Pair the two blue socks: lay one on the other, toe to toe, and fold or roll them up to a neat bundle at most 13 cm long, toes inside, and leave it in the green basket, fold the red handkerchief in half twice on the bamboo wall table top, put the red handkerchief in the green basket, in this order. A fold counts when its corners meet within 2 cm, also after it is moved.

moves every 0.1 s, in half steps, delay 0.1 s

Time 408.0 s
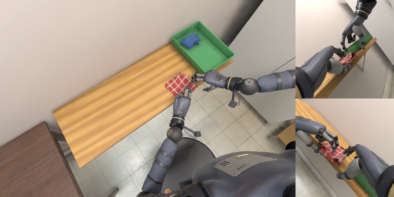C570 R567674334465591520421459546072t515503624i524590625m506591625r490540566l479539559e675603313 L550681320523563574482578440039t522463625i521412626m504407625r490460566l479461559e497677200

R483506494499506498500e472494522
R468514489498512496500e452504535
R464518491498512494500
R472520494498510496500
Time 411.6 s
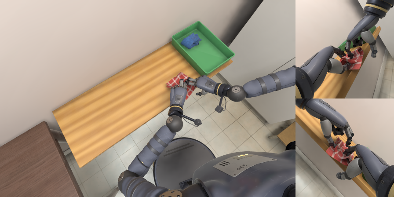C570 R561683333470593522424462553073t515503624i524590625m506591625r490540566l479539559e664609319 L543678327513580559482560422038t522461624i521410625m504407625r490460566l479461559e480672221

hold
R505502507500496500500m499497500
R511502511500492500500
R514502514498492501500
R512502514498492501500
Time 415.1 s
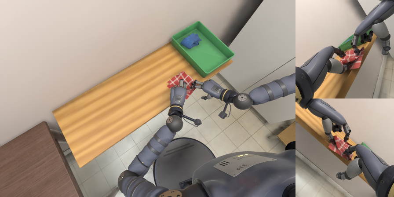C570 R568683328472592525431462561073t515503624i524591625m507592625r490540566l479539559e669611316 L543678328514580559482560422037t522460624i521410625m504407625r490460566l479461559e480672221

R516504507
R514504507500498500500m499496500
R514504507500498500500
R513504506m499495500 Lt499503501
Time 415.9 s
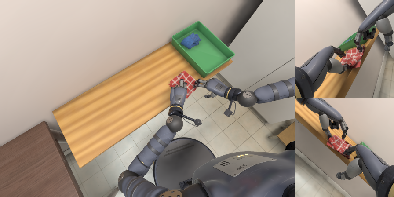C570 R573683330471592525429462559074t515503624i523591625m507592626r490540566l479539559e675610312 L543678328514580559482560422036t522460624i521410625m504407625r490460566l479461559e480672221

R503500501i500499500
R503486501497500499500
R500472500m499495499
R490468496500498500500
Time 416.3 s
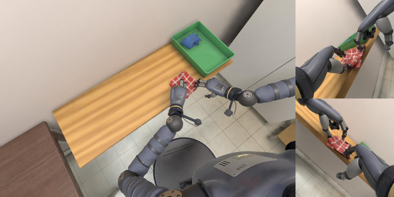C570 R573682330471593524429462559071t515503624i523590625m506588626r490540566l479539559e676609311 L543678328514580559482560422036t522460624i521410625m504407625r490460566l479461559e480672221

R479472491500496500500m501503500
R464484485500496500500i500501500
R454494482500496500500m501504500e455502533
R458502481500496500500e456506531
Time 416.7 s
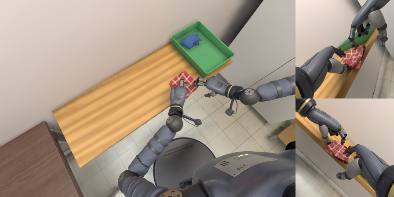C570 R569677328471593524428462558071t515503624i523590625m506589625r490540566l479539559e673607314 L543678328514580559482560422037t522460624i521410625m504407625r490460566l479461559e480672221

R468508485500496500500m500501500e463510521
R481518490
R494526496
R499528498
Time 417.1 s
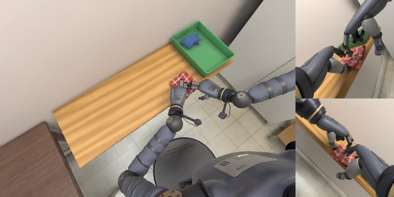C570 R562678325470593522426463556073t515503624i523591625m506591625r490540566l479539559e665609319 L543678328514580559482560422037t522460624i521410625m504407625r490460566l479461559e480672221

R499524498
R498516501
hold
hold
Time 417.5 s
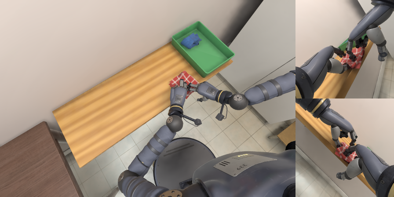C570 R561683324470593523426462556073t515503624i523591625m506591625r490540566l479539559e665613319 L543678328514580559482560422037t522460624i521410625m504407625r490460566l479461559e480672221

R506502498499498498500
R509502496499494498500i501499500
R511502495500494500500
R513502495498494501500m500498500
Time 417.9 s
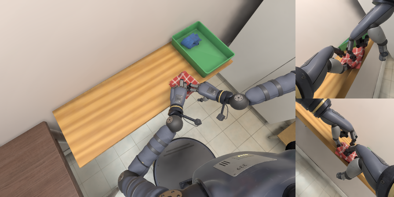C570 R562683324470593522425462554074t515503624i524591625m506592625r490540566l479539559e666613318 L543678328514580559482560422037t522460624i521410625m504407625r490460566l479461559e480672221

hold
Rm500497500
Rm500497501
hold
Rm500496501
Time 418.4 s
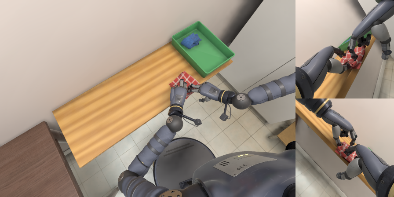C570 R564683323469593521424462552073t515503624i524591625m506592626r490540566l479539559e668612317 L543678328514580559482560422037t522460624i521410625m504407625r490460566l479461559e480672221

Ri499499500m500496500 L497496499
L494492496
L489492494500504500500
L484494492500506500500
L480496489498506501500
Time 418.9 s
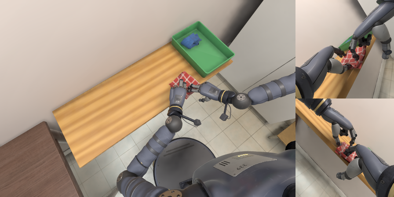C570 R564683323468592521424462552073t515503624i523590625m506591626r490540566l479539559e668612316 L542677327514580558481560422039t521462625i521410625m504407625r490460566l479461559e478671221

L480498487498506501500
Rm500496499 L480498489498506501500
L478498489498506501500
L472494490498512501500
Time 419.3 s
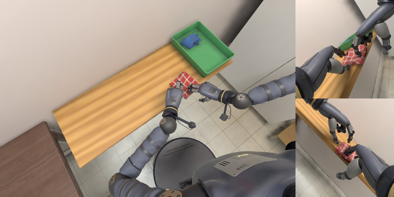C570 R564683323468592521424462552072t515503624i523590625m506591625r490540566l479539559e668612316 L538677324516581557477559422040t521463625i521410625m504407625r490460566l479461559e471667219

Ri500501500 L464490486498522501500
L456486481498530501500
L447484476496532500500
Ri501500500m500497501 L450484477496528500500
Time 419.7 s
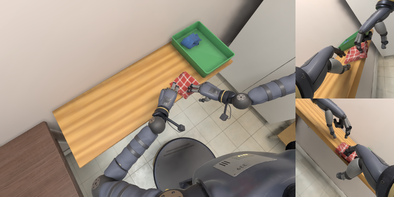C570 R564683323468593521424462552072t515503624i523590625m506590625r490540566l479539559e668612316 L530675321524582553465558426040t521463625i521410625m504407625r490460566l479461559e456654219

L456486481498524501500
L472490490498516501500
L488496496
Ri499500500
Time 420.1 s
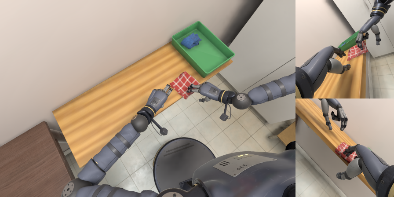C570 R564683323468592521424462552072t515503624i524590625m506590625r490540566l479539559e668612316 L521672316532583546452556432040t521463625i521410625m504407625r490460566l479461559e442634219

hold
R500502500499500498500t500502500i500497500m500496500
R500488500498500496500t500505500i500494500m500494500 L491498489
R499470498496502495500i500494500m500495500e495470509 L480496472498500501500
R494460502496506495500t500505500i500494500m500495500e491460515 L475494460496500502500
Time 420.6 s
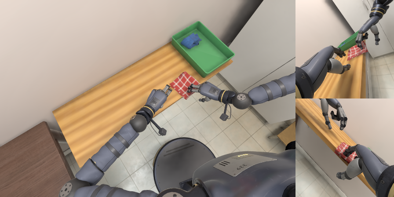C570 R564682323469593521423463552068t515505624i524587625m506587625r490540566l479539559e668611317 L520672315532583546452556432040t521463625i521410625m504407625r490460566l479461559e441632218

R490460508495510493500t500504500m500496500 L474492457496500502500
R479464524491520489500t500504500 L473492461
R468466537485530484500t500506500i500497500m500497499r500500499 L478494466499500503500
R463466541482536482500t499501500i500499500m500499500r500499500 L485498480
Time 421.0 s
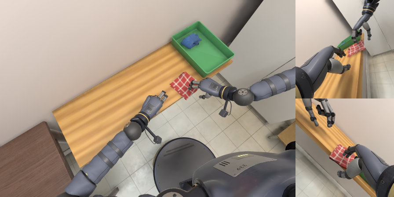C570 R562674325476595519427470561056t516510624i524582625m506582625r490540566l479539559e663603321 L515670306531584544452554431040t521463625i521410625m504407625r490460566l479461559e438625209

R463470541482538482500t499500500m500501500r500499500e412446534 L495500493498500501500
R472484531483540485500t500499500i500501500m500501500r500500501e422466525
R482500520487542490500r500501500e434492518
R487512516489544494500e439506514
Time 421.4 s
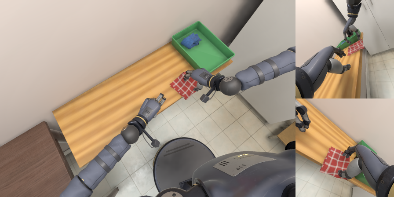C570 R555668334493599510445488582054t515512624i524581625m506581625r490540566l479539559e645593328 L513670304530585543451553430040t521463625i521410625m504407625r490460566l479461559e437622207

R487516516490544496500
R488514513490538496500
R491514510491530495500
R496520506495518498500
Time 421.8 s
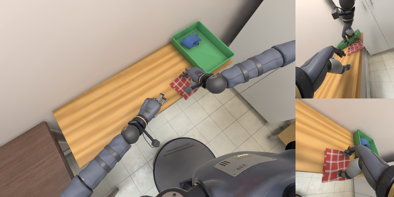C570 R552671337499600503473497596054t515512624i524581625m506581625r490540566l479539559e633596331 L513670304530585543451553430040t521463625i521410625m504407625r490460566l479461559e437622207

R499526503
R501530502e494514500
R500530500500500500500e489512500
R499520498
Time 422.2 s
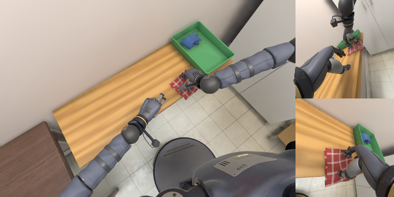C570 R552677338500600500481500598054t515512624i524581625m506581625r490540566l479539559e630599331 L513670304530585543451553430040t521463625i521410625m504407625r490460566l479461559e437622207

R500508500
hold
L500500500
hold
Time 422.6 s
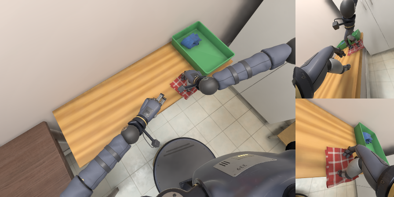C570 R551679338500600500481500598054t515512624i524581625m506581625r490540566l479539559e629600331 L513670304530585543451553430040t521463625i521410625m504407625r490460566l479461559e437622207

R500504500499492498500m500500501
R500504500499480498500
R500504500500474500500
R498504501500472500500
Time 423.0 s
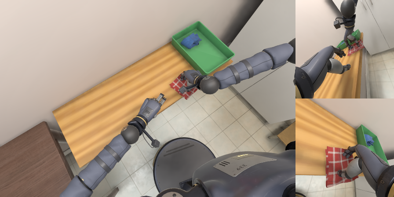C570 R551679338500600500472500596054t516512624i524581625m506580625r490540566l479539559e631600331 L513670304530585543451553430040t521463625i521410625m504407625r490460566l479461559e437622207

R497504499500472500500t499501500m501502501
R498504501498472501500i500500501
R498504501498472501500m501502500e518490497
R500504500500472500500
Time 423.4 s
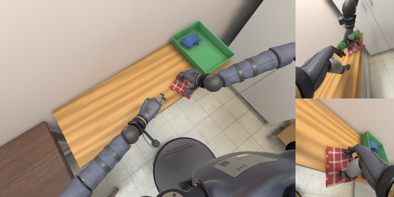C570 R551679338500600500453500588054t515512624i524581626m507580626r490540566l479539559e635598330 L513670304530585543451553430040t521463625i521410625m504407625r490460566l479461559e437622207

R499506498500470500500m500502500
R497504499497470499500i501500500
R498504501497472499500
R498506501500472500500i501500499e510486498
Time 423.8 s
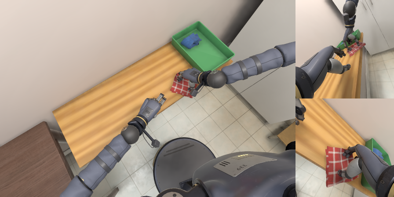C570 R550679338500600500436500577054t515513624i524581626m507582625r490540566l479539559e638596330 L513670304530585543451553430040t521463625i521410625m504407625r490460566l479461559e437622207

R500506500500474500500
R500504500499476498500
Rt499500500
R500504500500494500500
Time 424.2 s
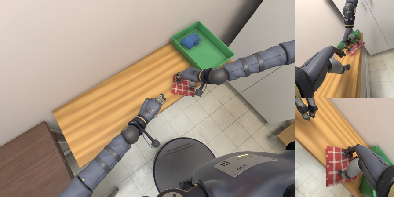C570 R550679338500600501423500564054t515513624i524581625m507582625r490540566l479539559e640593329 L513670304530585543451553430040t521463625i521410625m504407625r490460566l479461559e437622207

hold
hold
R502504499498488501500m499500500
R504504498498478501500t499500500
